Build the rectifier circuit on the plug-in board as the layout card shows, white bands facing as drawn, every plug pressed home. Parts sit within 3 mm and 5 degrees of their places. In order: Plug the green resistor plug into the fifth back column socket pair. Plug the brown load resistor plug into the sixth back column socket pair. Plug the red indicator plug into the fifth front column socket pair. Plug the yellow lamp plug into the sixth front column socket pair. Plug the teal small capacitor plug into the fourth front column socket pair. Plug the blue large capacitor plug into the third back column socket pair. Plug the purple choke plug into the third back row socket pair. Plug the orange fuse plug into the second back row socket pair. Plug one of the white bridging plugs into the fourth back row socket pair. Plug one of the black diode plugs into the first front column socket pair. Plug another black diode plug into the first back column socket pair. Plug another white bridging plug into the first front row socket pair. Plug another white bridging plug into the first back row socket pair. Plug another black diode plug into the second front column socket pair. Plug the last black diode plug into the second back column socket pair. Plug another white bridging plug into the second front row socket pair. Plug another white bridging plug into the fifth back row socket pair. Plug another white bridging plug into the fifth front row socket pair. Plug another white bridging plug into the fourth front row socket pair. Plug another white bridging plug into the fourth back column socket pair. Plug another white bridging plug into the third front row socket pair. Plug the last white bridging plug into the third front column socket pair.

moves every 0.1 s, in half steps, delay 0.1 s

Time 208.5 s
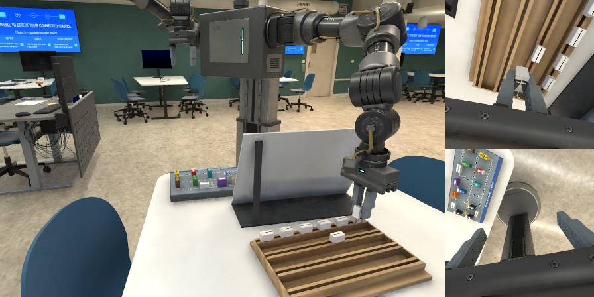C519 R461509541500600501426500567110e404429561 L581587389499600499458500591016e603483436

L424414532501478501500
L423414534501478501500
L424416532501480501500
L424416532501480501500
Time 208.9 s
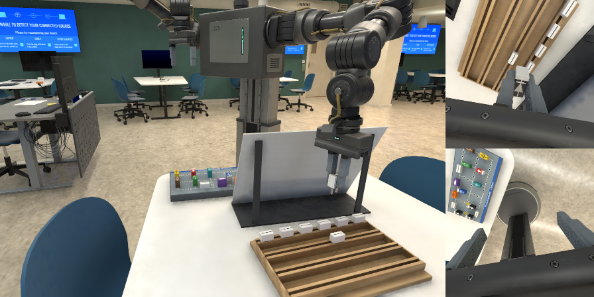C519 R461509540500600501426500567110e404429561 L566570395498600499445500583016e605476436

L423412534501480501500e474450492
L426412537503480500500e464440491
L428414539503482500500e460436492
L430416544503482500500e462434496
